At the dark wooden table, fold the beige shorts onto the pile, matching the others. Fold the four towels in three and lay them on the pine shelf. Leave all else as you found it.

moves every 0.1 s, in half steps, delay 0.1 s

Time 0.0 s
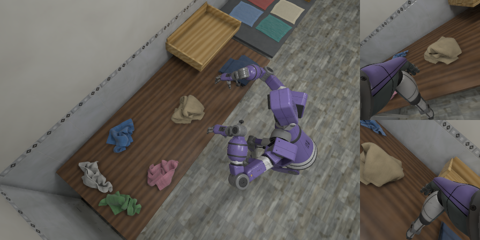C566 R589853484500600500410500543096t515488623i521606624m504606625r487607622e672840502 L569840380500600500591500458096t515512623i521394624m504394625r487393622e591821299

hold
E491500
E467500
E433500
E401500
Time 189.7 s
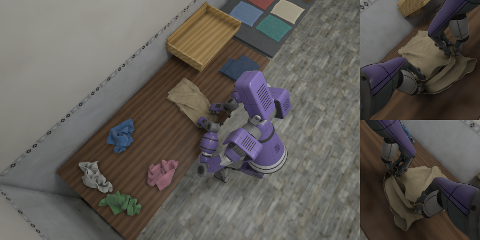C566 R571881438499600500405499531001t514537624i522552626m503556626r487549622e645833488 L550882413500600501553501415000t516455623i530446625m504440625r488448622e547860322

R492480509e488480507 L491478508
Li491517492
Li493519491
hold
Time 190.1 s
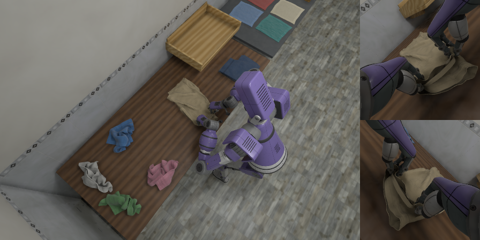C566 R570879439500600500405500531001t514537624i522552626m503556626r487549622e644830489 L549879414500600500553500415000t514454623i527444626m503440625r488448622e546859325

Li493519492
R502504499 L500502497
R506514495 L505512491
R514524492 L510524484i497521491
R518528488 L513530482
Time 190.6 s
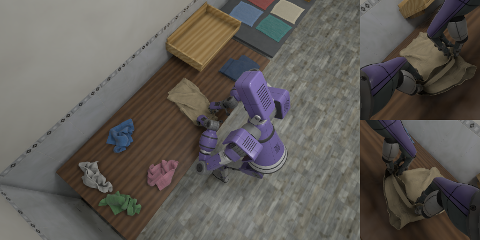C566 R571880438500600500405500531001t514537624i522552626m503555626r487549622e644831489 L549880414500600500553500415000t511454623i522443626m503439625r488448622e547860324

R518530488 L513532482
R518532488 L513530482t510474487
R517530489 L511528481
R512518496 L506518488
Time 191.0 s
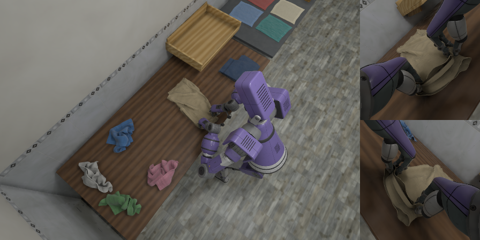C566 R574886435500600500405500531001t514537624i522552626m503555626r487549622e646835487 L553886410500600500553500415000t508454622i517442626m503438626r488448622e550860319

R507508499
L499504496
hold
Lt510475487
Rt503519491i498489495m501497497r499507501 Lt508487494i502512495m502504498r499494501
Rt501495499i499512501m501511500r499521502 Lt507513501i503491499m501491499r500486501
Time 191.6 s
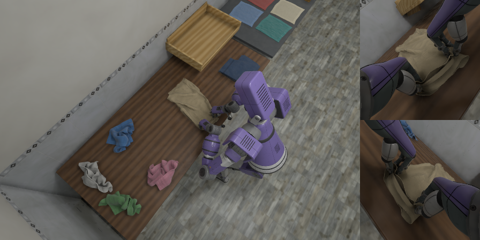C566 R575888434500600500405500531002t514537624i522553626m503555626r487549622e646837486 L554888409500600501553501415000t509454622i518442626m503438626r488448622e551860317

Rt501478500i499522500m501524500r500529500 Lt507526502i503481499m501487499r500475500
Rt501473501i499526499m500522500r500522499 Lt505532502i501482499m500485500
Ri499519498r502509498 Lt501525501i501483500m500488501r501489499
Rt500491500i500509499r501506499 Lt500512500i500492500r500493499
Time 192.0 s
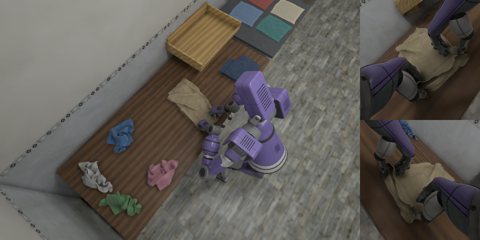C566 R575888434500600500405500531037t515521624i521572627m504575626r487575623e647836486 L554888409499600500553500415034t515476624i521427625m504426625r487426623e551860316

Rt500499500 Lt500503500m500497500
hold
Lr500499500
hold
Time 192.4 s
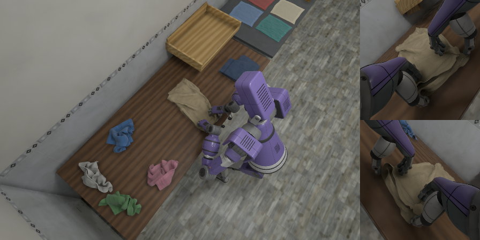C566 R575888434500600500405500531052t515513625i521581626m504580626r488581622e647836486 L554888409500600500553500415052t515487625i521419625m504419625r487419622e551860316

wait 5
R500498500
hold
R498498501 L500498500
R495492504 L495490504e489494506
R491484508 L492482509
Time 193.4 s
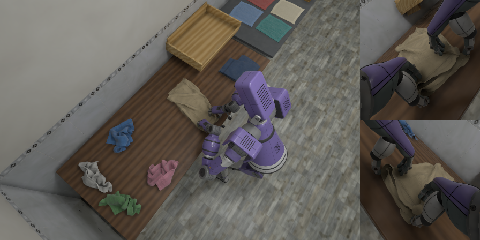C566 R575888434500600500405500531052t515513625i521581626m504580626r488581622e646836486 L554888409500600500553500415052t515487625i521419625m504419625r487419622e551860317

R489480509 L490480510
R491482508 L490480510
R491480508 L490480510
R491482508 L490482510
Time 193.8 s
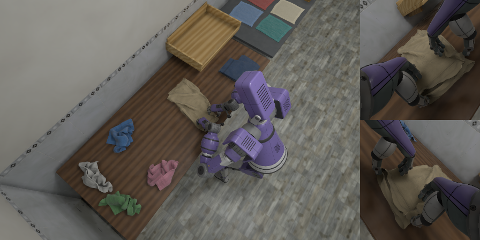C566 R573883436500600500405500531052t515513625i521581626m504580626r488581622e645833487 L551883412500600500553500415052t515487625i521419625m504419625r487419622e548859321

R494490505 L494488505
hold
L500500500
hold
hold
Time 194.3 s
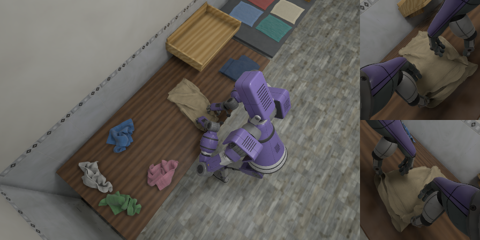C566 R572881437500600500405500531052t515513625i521581626m504580626r488581622e645833488 L550881412500600500553500415052t515487625i521419625m504419625r487419622e547859322

hold
hold
L500500503
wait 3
R497506497t500496500i500503500m500504500r500504500 L500510500t500504500i500496500m500496500r500496500
R496514495e493504498 L498520501
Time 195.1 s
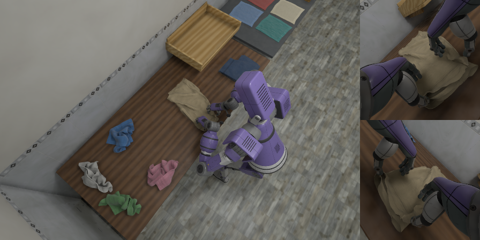C566 R572882437500600500405500531053t515513625i521581626m504581626r488581622e644833488 L550882413499600500553500415053t515487625i521419625m504419625r487419622e547859322

R495518494e492504496 L497524503i500497500r500497500
R495518494 L498522504
R497520497 L500522503
R499524498 L500522500499500498500
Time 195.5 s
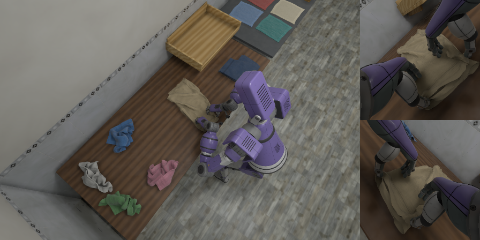C566 R571885436500600500405500531059t515510625i521584626m504584626r488585622e643834487 L550886413500600500553500415060t515491625i521416625m504416625r487415622e549860321

R500526500499500498500 L500520500
R500524500 L500520500
R500516500
hold
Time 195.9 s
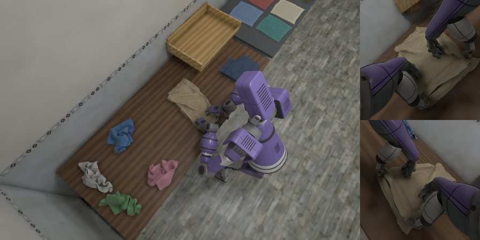C566 R571890436500600499405501531060t515509624i521584626m504584625r488585622e644836486 L550890413500600500553500415060t515491625i521416625m504416625r488415622e550860320

L499508498
Ri500501500
Rt500504500i500498500m500497500r500498500 Lt500497500i500503500m500502501r500503500
Rt500506500i500495500m500495500r500495500 Lt500494500i500505500m500505500r500505500
Rt500505500 Li500505500
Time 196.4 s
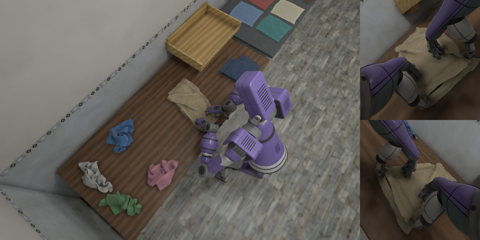C566 R571890436500600500405500531059t515509624i521584626m504584625r488584622e644836486 L550890413499600500553501415059t515491625i521417625m504416625r488415622e550860320

Rt500505500i500495500m500495500r500495500 Li500505500m500505500r500505500
Rt500505500i500495500m500495500r500495500 Lt500496500i500505500m500504500r500505500
Ri500495500m500495500r500495500 Li500505500m500504500r500505500
Ri500495500m500495500r500494500 Lt500496500i500505500m500504500r500505500
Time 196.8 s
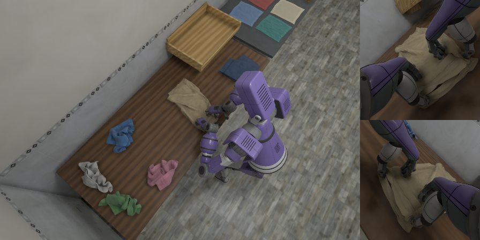C566 R570890436500600499405500531050t514513624i521578626m504578625r488577622e644836486 L550890414499600501553501415049t516485625i521420625m504421625r488422622e550860320

Rt501505500i500494500m500495500r500494500 Lt499496500i500505500m500504501r500505500
Ri500494500m500495500r500494500 Lt499496500i500505500m500504501r500505500
R503506500t501505500i500494500m500495500r500494500 Lt500496500i500505500m500505500r500505500
Rt500505500i500493500m500495500r500494500 Lt500495500i500505500m500505500r500505500
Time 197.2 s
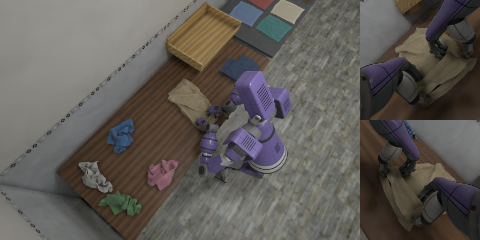C566 R570890436500600499405500531044t515515624i521575626m504574625r488571622e644836486 L550890414499600501553501415044t515482625i521423625m504423625r488427622e550860320

Rt500505500i500492499m500495500r500494499 Lt500495500i500505500m500505500r500505500
Rt500505500i500492499m500495500r500494499 Lt500495500i500505500m500505500r500505500
Rt500506500i500492499m500494500r500494500 Lt500495500i500506500m500505500r500505500
Ri500494500m500494500r500495500 Lt500495500i500506500m500505500r500505500
